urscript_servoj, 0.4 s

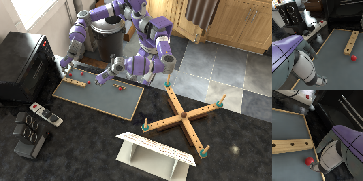R joints 104 26 -84 78 49 -73 65, 653 -95 59, 0 0 -100, 99 -15 0, 17, tips 15 25 125, 16 69 126, 6 43 75, -10 40 66. L joints 122 63 -92 102 88 -56 38, 552 214 166, -4 -28 -96, -99 15 0, 34, tips 15 -13 124, 15 -81 126, 6 -43 74, -10 -40 66. Torso joints 462. Base. Camera 937 1031 1345, -36 -44 -82, -78 63 1
servoj([1.8169, 0.4501, -1.4665, 1.3554, 0.8633, -1.2752, 1.1337]) # right
rq_move(210) # right
set_thumb([0.015, 0.025, 0.125]) # right
set_index([0.016, 0.069, 0.126]) # right
set_middle([0.006, 0.043, 0.075]) # right
set_ring([-0.010, 0.040, 0.066]) # right
servoj([2.1232, 1.1013, -1.6067, 1.7862, 1.5301, -0.9766, 0.6688]) # left
rq_move(165) # left
set_thumb([0.015, -0.013, 0.124]) # left
set_index([0.015, -0.081, 0.126]) # left
set_middle([0.006, -0.043, 0.074]) # left
set_ring([-0.010, -0.040, 0.066]) # left
set_torso([0.462])
set_base([0.000, 0.000, 0.0000])

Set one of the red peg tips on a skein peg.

servoj([1.8050, 0.4513, -1.4693, 1.3584, 0.8486, -1.2654, 1.1417]) # right
set_thumb([0.015, 0.024, 0.125]) # right
set_index([0.015, 0.070, 0.126]) # right
set_middle([0.006, 0.043, 0.074]) # right
set_middle([0.006, -0.044, 0.074]) # left
set_ring([-0.010, -0.040, 0.065]) # left
set_base([0.000, 0.000, 0.0002])
